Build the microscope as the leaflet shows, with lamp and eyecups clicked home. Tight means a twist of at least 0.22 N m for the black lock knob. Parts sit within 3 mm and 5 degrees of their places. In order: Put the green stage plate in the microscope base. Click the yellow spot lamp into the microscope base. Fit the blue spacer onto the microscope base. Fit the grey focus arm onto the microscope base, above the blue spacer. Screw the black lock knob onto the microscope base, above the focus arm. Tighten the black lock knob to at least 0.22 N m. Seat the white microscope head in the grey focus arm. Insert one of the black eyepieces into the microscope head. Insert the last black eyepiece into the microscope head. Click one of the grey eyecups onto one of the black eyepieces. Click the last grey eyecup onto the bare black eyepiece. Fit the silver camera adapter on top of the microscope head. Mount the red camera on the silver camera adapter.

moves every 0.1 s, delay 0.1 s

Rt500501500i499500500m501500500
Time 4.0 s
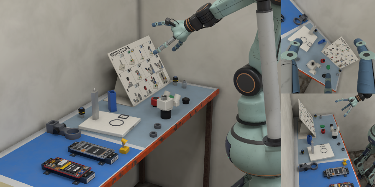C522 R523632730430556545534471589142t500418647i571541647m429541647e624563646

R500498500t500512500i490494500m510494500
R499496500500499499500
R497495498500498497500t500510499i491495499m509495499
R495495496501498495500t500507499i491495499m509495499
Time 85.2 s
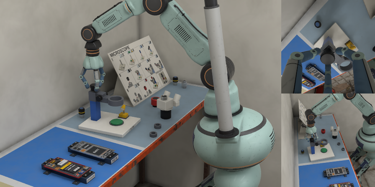C522 R447686741501600500598499482046t500469647i527515646m473515647e518584711

R500499500500474500500
R500499500500460500500
R500500500500452500500
R500500500500448500500
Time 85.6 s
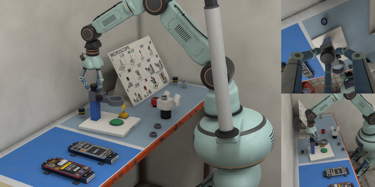C522 R447686741501600500593499536046t500469647i527515646m473515647e518584711

R500500500500447500500
R500500500500447500500
R500500500500447500500
R500500500500447500500
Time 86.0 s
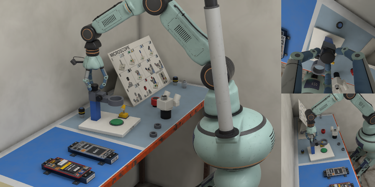C522 R447686741501600500538500593046t500469647i527515646m473515647e518584711

R500500500500447501500
R500500500500447500500
R500499500500448500500
R500499500500447500500
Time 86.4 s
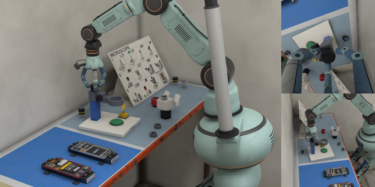C522 R447686741501600500459500591046t500469647i527515646m473515647e518584711

R500500500500446500500
R500500500500447500500
R500500500500447500500
R500500500500447500500
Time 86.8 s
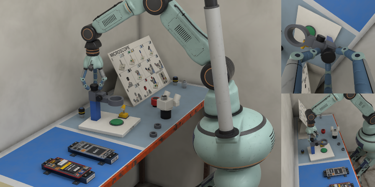C522 R447686741501600500406501534046t500469647i527515646m473515647e518584711

R500500500500446500500
R500499500500447500500
R500499500500448500500
R500500500500447500500
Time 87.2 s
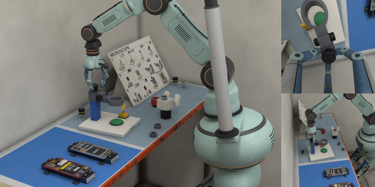C522 R447686741501600500411500455046t500469647i527515646m473515647e518584711

R500500500500447500500
R500500500500447500500
R500500500500447500500
R500500500500446500500
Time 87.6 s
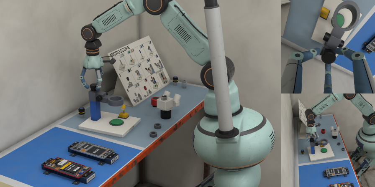C522 R447686741501600499471500404046t500469647i527515646m473515647e518584711

R500500500500447500500t500502500i498499500m502499500
R500500500500447501500t500505500i496498500m504498500
R500500500500447501500t500505500m504498500
R500500500501451500500t500505500i496498500m504498500
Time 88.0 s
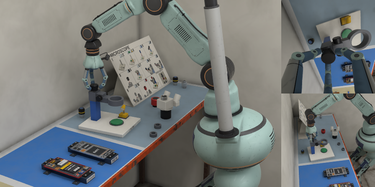C522 R447686741501600499550499413039t500473647i524514646m476514647e518584711

R500500500501459500500t500505500i496498500m502499500
R500500500500485500500t500505500i496498500m501500500
R501500500500517500500t500500499i496498500
R501500500500540500500t500508496i491495496m511494495
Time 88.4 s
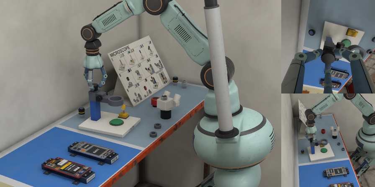C522 R447686742501600500568499426035t500475647i521512647m476514647e518584711

R500500499500551500500t500519491i479488488m524485487
R499499500500553500500t500526487i471484481m531480480
R500499500500555500500t500528485i469483478m533478477
R500499500500554500500t500530483i465482474m534476473
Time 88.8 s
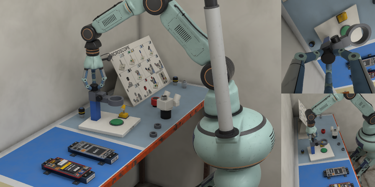C522 R447686741501600500494500400031t500478646i520510646m480515646e518584711

R500499500500554500500m534475473
R499499501500555500500
R499499501500555500500m534474473
R499499501500555500500
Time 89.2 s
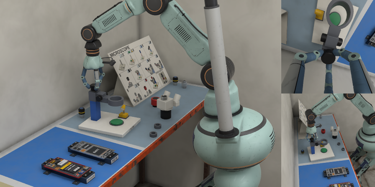C522 R447686741501600500416501446030t500478646i520511646m480514646e518584711

R499499501500554500500
R500499502500554500500
R500499502500554500500
R500499502500554500500i464483474m533473473
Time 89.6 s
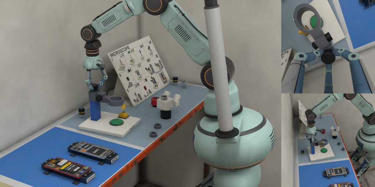C522 R447686741501600500401501515030t500478646i520510646m480514646e518584711

R500499502500555500500
R501499502500554500500
R501499503500554500500
R501499503500556500500
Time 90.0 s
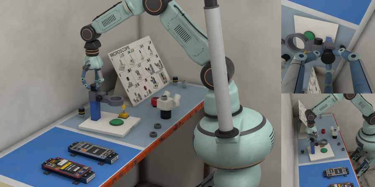C522 R447686741501600499445501583030t500478646i520511646m479514646e518584711

R502499502500555500500
R502499502500554500500m533473473
R502499502500555500500
R503499501500554499500
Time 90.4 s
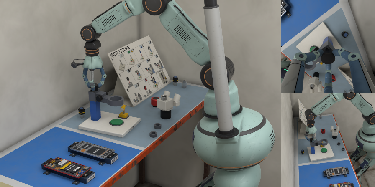C522 R446686741500600499535500594030t500477646i519511645m479513646e518584711

R503499501500555499500
R503499501500555500500
R503499500500556500500
R502499500500552499500
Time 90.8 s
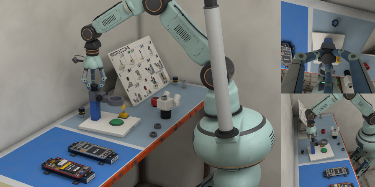C522 R447686742500600499588500547030t500477646i519510645m478512646e518584711

R502499499500546499500t500528485i468485478m533477476
R502499499500538500500t500513494i484493492m516488492
R501499499500531500500t500499500i501500500m501500500
R501499499500519499500t500497500i502501500m498501500
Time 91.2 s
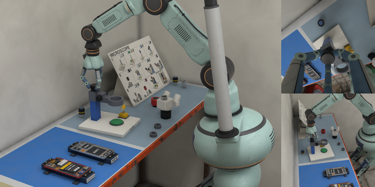C522 R447686742500600499599500489032t500476646i519511646m478513647e518584711

R500499499500508499500t500496500i503502500m497502500
Rt500495500i505504500m495502500
Ri506504500
Rm498501500
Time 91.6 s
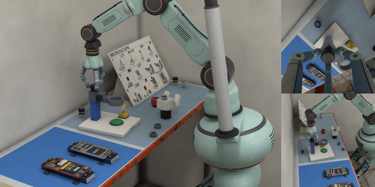C522 R447686741501600500598499482044t500470646i525514646m473516647e518584711

Ri502501501
hold
R501500500500490500500
R501500500500474500500
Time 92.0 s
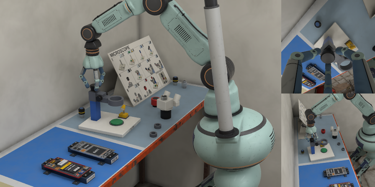C522 R447686741501600500599499488046t500469646i527515647m473516647e518584711

R500500500500461501500
R499500500500452501500
R500500500500448500500
R500500500500447500500
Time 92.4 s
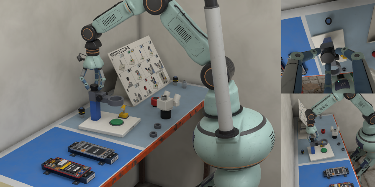C522 R447686741501600500584500554046t500469646i527515647m473516647e518584711

R500500500500447500500
R500500500500447500500
R500500500500447500500
R500500500500447500500
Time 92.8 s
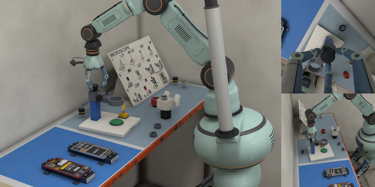C522 R447686741501600500519500598046t500469646i527515647m473516647e518584711

R500500500500446500500
R500500500500447500500
R500500500500447500500
R500500500500447500500
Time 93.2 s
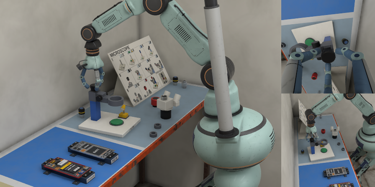C522 R447686741501600500442501581046t500469646i527515647m473516647e518584711

R500500500500446500500
R500500500500446500500
R500500500500447500500
R500500500500447500500
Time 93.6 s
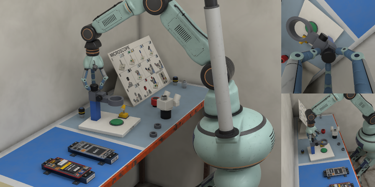C522 R447686741501600500401501514046t500469646i527515647m473516647e518584711

R500500500500446500500
R500500500500447500500
R500500500500446500500
R500500500500446500500
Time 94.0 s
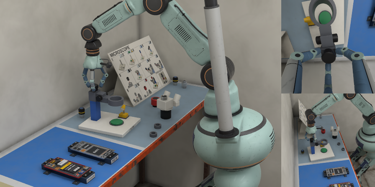C522 R447686741501600500422500438046t500469646i527515647m473516647e518584711

R500500501500446500500
R500500500500448500500
R500500500500447500500
R500500500500446500500t500502500i497499500m502499500
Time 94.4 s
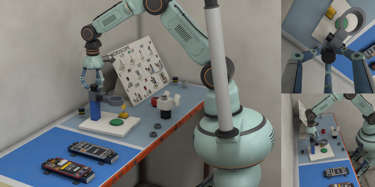C522 R447686741501600500492500400046t500469646i527515647m473516647e518584711

R500500500500447500500t500505500i495497500m504497500
R500500500500447500500i495497500m504497500
R500500500500452500500t500505500i495497500m504497500
R500500500500458501500t500504500i495497500m505498500
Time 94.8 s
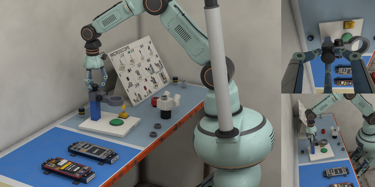C522 R447686741501600500565499424036t500474646i522512647m476513647e518584711

R500500500500486501500t500502500i495497499m501500499
R500500500500518500500t500508497i489493495m511494495
R500501500500539500500t500520491i475485485m526486486
R500500500500549500500t500526486i468483477m533480478
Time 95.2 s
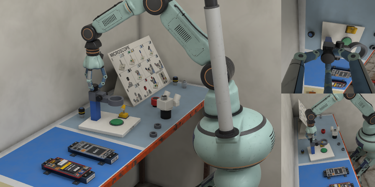C522 R447686741500600500554499416032t500476646i520510647m478513646e518584711

R500500500500554500500t500522489i471485482m528482483
R500500500500555499500t500524487i468484478m530480479
R500499500500555499500t500527485i465482475m533477476
R499499501500555500500t500529483i463481472m535476473
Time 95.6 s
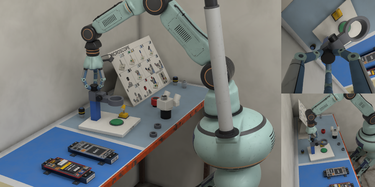C522 R447686741501600500474500403030t500477646i520510646m479514646e518584711

R499499501500554500500
R500499501500555500500
R500499501500555500500t500528484
R500499502500555500500
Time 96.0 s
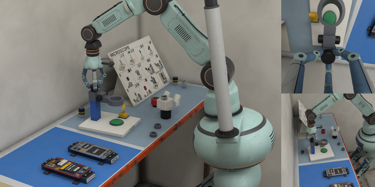C522 R447686741501600500411500454030t500478645i520510646m479514646e518584711

R500499502500554500500
R500499502500554500500i462482472m534475474
R500499502500555500500
R500499502500554500500
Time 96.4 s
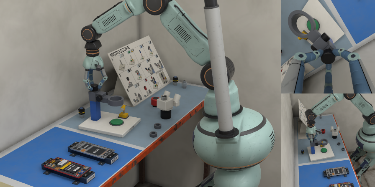C522 R447686741500600500406500535030t500477646i520510646m480513646e518584711

R501499502500554500500
R501499502500554500500i462483472m533475474
R501499502500555499500
R502499502500554500500
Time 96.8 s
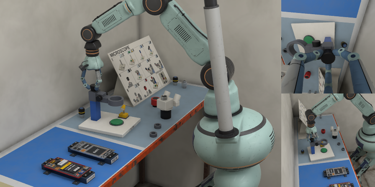C522 R447686741501600500462500593030t500477646i520510646m479513646e518584711

R502499502500555500500
R502499502499555500500
R502499502500555500500
R503499501500556500500
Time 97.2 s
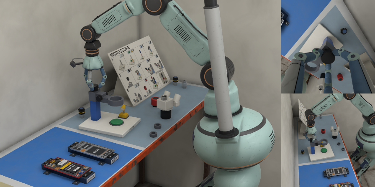C522 R446686741501600500544500590030t500477646i519510646m479512646e518584711

R503499500500554500500
R502499500500555500500
R502499500500551500500i463484472m533475473
R502499500500546500500t500527485i466484476m532479477
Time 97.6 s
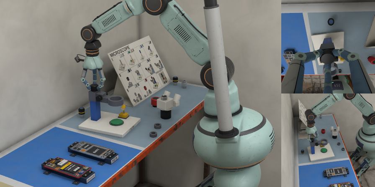C522 R447686742500600500595500531030t500477646i519510646m478512646e518584711

R501499499500538500500t500513495i483492492m516489493
R501499499500530500500t500499500i501500500m501501500
R501499499500520500500t500497500i502501500m498501500
Rt500496500i503502500m497502500
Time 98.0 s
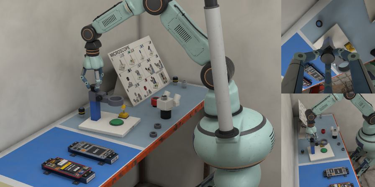C522 R447686741501600500599499484035t500474646i521511647m477514647e518584711

R500500500500502500500t500495500i506505500m495502500
Rt500495500i506505500m497502500
Rt500498500i504503500
hold
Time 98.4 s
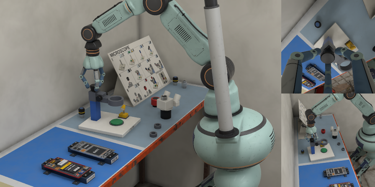C522 R447686741501600500598499483046t500469646i527515647m473516646e518584711

hold
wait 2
R500500500500490500500
R500500500500474500500
R500500500500460500500
